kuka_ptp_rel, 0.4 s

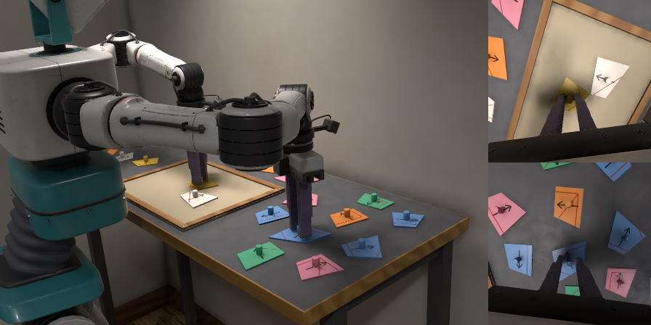R joints 90 71 -95 115 -92 86 -124, 396 -333 19, 0 0 -100, -21 -98 0, 31. L joints 97 24 -101 110 -87 80 -151, 382 53 26, 0 0 -100, -83 -55 0, 24. Torso joints 330. Base. Camera -228 -1142 515, 50 80 -33, 83 -55 -8

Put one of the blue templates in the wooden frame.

R: PTP_REL {A1 0.17, A2 0.03, A3 0.15, A4 0.05, A5 0.18, A6 0.26, A7 0.00}
R: GRIP(0.4)
L: GRIP(31.6)
